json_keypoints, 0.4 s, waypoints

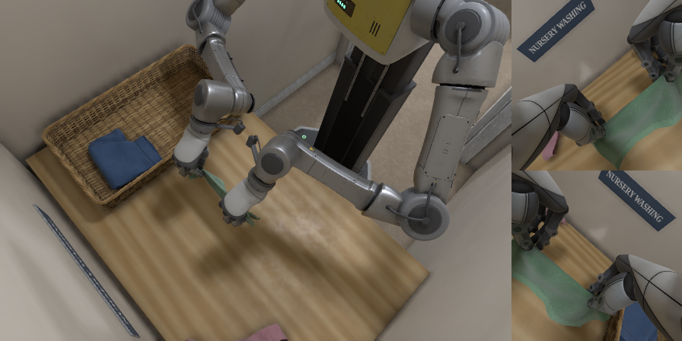R 608 -10 152, -7 -2 -100, 97 24 -7, 0, tips 17 40 135, 29 53 135, 6 57 137, -11 51 131. L 589 151 152, -7 0 -100, -100 -3 7, 0, tips 17 -40 134, 25 -57 136, 5 -57 136, -11 -51 132. Base. Camera 809 440 1089, -31 -34 -89, -80 60 6
{"right": {"points": [615.8, -7.8, 271.3, 597.9, -12.3, 152.3, 617.3, -7.5, 150.9], "thumb": [16.7, 40.1, 135.3], "index": [29.5, 52.9, 135.3], "middle": [5.8, 56.6, 136.8], "ring": [-11.0, 51.3, 131.0]}, "left": {"points": [596.7, 151.0, 271.4, 578.6, 150.4, 152.3, 598.9, 150.9, 151.0], "thumb": [16.8, -40.4, 134.4], "index": [24.6, -57.0, 136.1], "middle": [5.2, -56.8, 136.4], "ring": [-11.4, -51.3, 131.5]}, "base": [0.0, 0.0, 0.000]}

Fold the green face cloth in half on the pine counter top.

{"right": {"points": [581.3, -11.6, 268.8, 560.0, -17.0, 150.4, 579.3, -12.1, 148.4], "thumb": [20.7, 70.2, 122.3], "index": [21.4, 38.6, 129.1], "middle": [6.1, 46.9, 131.2], "ring": [-11.0, 51.5, 131.3]}, "left": {"points": [562.2, 145.8, 268.9, 540.1, 145.8, 150.5, 560.0, 146.1, 148.5], "thumb": [19.8, -66.9, 122.9], "index": [21.3, -41.5, 129.5], "middle": [5.4, -46.7, 131.2], "ring": [-11.4, -51.8, 131.4]}}
